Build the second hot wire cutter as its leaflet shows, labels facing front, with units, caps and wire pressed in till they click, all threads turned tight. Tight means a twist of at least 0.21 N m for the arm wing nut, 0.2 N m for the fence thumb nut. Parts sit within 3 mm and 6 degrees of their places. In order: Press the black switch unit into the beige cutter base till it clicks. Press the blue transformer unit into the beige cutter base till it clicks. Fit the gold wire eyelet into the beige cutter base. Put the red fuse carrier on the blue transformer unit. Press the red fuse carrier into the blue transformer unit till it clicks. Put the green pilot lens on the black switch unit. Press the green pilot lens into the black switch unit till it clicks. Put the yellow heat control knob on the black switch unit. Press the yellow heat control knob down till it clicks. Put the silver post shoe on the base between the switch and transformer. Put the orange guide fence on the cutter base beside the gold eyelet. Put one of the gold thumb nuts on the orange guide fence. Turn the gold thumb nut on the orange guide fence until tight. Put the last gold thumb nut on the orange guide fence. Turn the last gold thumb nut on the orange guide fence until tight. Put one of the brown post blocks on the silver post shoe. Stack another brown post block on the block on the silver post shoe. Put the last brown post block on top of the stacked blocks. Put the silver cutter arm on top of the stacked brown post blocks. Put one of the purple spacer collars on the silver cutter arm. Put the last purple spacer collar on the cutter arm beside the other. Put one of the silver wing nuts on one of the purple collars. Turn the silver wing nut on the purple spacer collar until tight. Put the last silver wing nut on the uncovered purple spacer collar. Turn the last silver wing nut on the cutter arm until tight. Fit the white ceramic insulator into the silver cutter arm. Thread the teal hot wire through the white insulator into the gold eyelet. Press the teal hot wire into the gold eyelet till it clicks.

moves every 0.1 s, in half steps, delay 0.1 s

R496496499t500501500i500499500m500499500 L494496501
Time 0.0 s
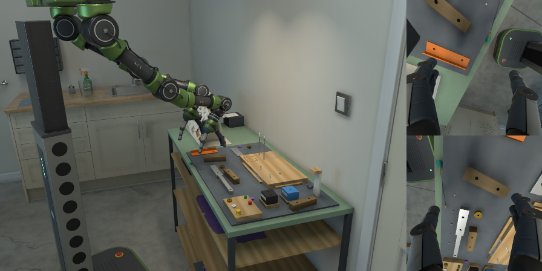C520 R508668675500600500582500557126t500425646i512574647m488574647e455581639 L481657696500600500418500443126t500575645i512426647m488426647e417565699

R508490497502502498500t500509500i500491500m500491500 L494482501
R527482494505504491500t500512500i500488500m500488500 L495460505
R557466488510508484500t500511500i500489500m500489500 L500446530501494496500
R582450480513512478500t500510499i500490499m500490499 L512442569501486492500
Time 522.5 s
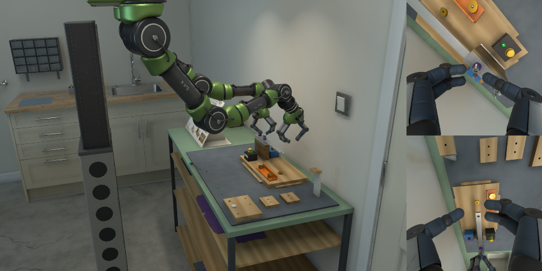C520 R595638610500600500404500472032t500475629i512524630m488524630e505593559 L576650672520597486422524557025t500522629i512479631m488479630e494581651

L500460500502496498500t500497499i500502499m500502499
L513452506503480490500t500498500i500502500m500502500
L528460514505460479500t500496498i500503499m500503499
L539474521508444471500t500500501i500500501m500500501
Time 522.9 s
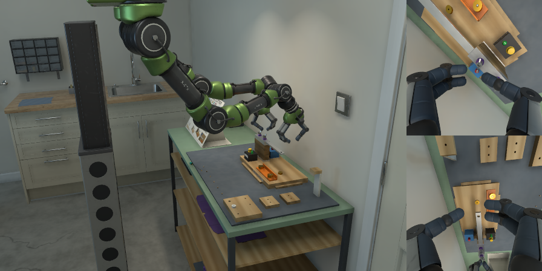C520 R595638610500600500404500472032t500475629i512524630m488524630e505593559 L577645673524596488419526553022t500520629i512481630m488480630e494581650

L544484524508436469500m500500501
L540490525506432469500
L536488527506430469500
L528490528504430471500
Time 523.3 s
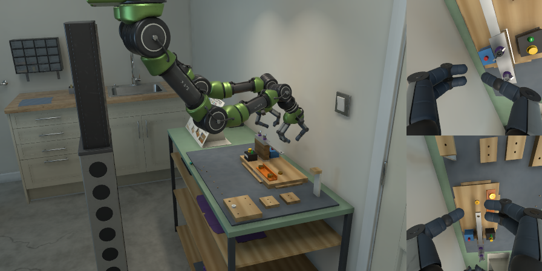C520 R595638610500600500404500472032t500475629i512524630m488524630e505593559 L585642678542591505411540521022t500520630i512481631m488481631e493582651

L522488527502430471500
L514490526498430474500
L510490527496428474500
L504492526495428477500
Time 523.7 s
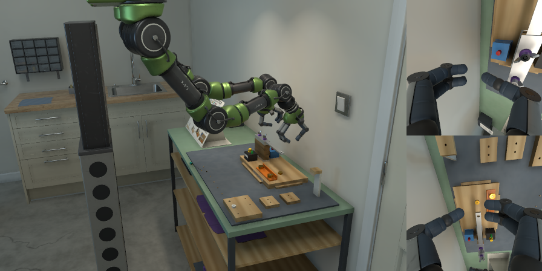C520 R595638610500600500404500472032t500475629i512524630m488524630e505593559 L590640683550583526418554484022t500520630i512481631m488481631e492583651

L499492522495428479500
L495494519493428481500
L490494516492428483500
L486496512488428484500
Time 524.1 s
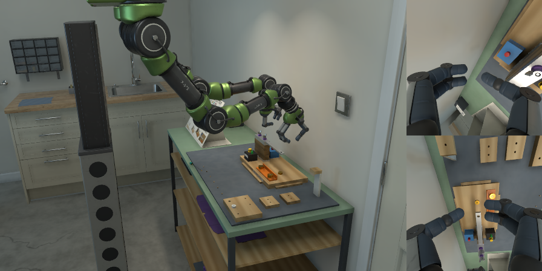C520 R595638610500600500404500472032t500475629i512524630m488524630e505593559 L590639688544578544440562450022t500520630i512481631m488481631e491584651

L481498509486428484500
L478500503484428486500
L476502499484428488500
L475504493482428488500
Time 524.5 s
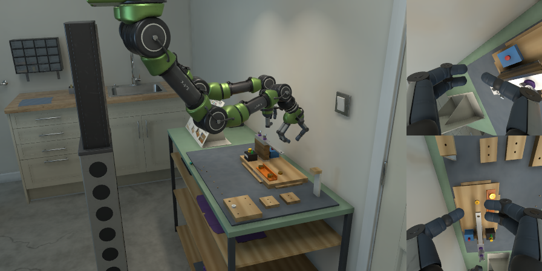C520 R595638610500600500404500472032t500475629i512524630m488524630e505593559 L587639689529579554473561425022t500520630i512481631m488481631e491584651

L474506488480428491500
L473506480477428491500
L474506475475430493500
L473506469473430496500
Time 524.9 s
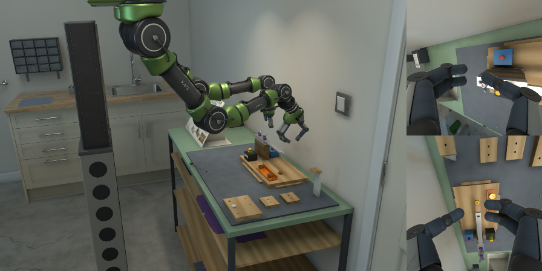C520 R595638610500600500404500472032t500475629i512524630m488524630e505593559 L583641687510585552512551415022t500520630i512481631m488481631e490585651

L475506465473430498500
L476506459471430498500
L479506454469432498500
L481506450468432501500
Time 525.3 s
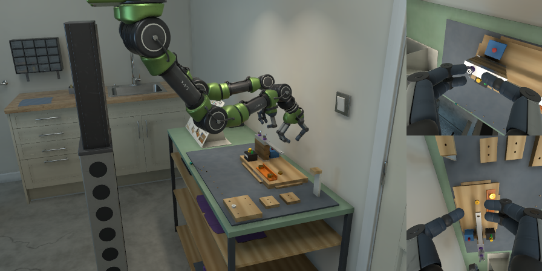C520 R595638610500600500404500472032t500475629i512524630m488524630e505593559 L578642681492592538548537421022t500520630i512481631m488481631e490585652

L483510450468436501500
L486526462476454501500
L491540477486474500500
L494534489
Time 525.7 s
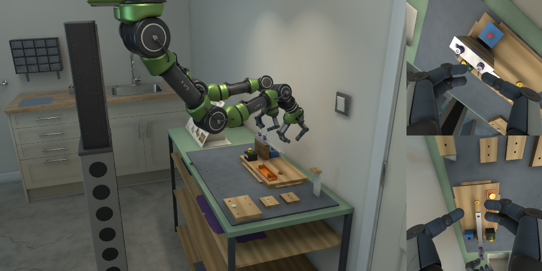C520 R595638610500600500404500472032t500475629i512524630m488524630e505593559 L576646673482597517573525436022t500520630i512481631m488481631e489586652

L497518496498496500500
hold
hold
hold
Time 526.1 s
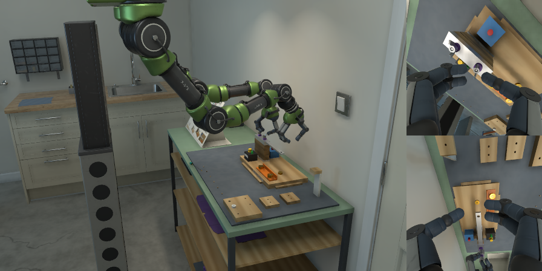C520 R595638610500600500404500472032t500475629i512524630m488524630e505593559 L576649672481597515575524438022t500520630i512481631m488481631e489586652

L496510499
L495524497
L495534497
L495532497t500495500i500505500m500505500
L496522499502500498500
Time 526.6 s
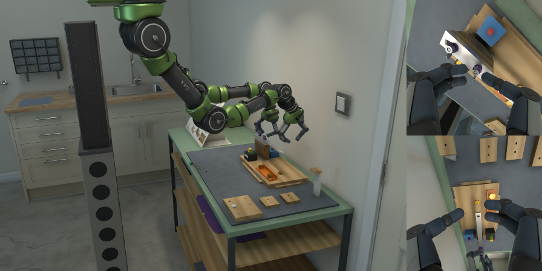C520 R595638610500600500404500472032t500475629i512524630m488524630e505593559 L575653672481597515575524438022t500520630i512481631m488481631e489586652

Lt500495500i500506500m500506500
Lt500495500i500506500m500506500
Lt500495500i500506500m500506500
Lt500499500i500506500m500506500
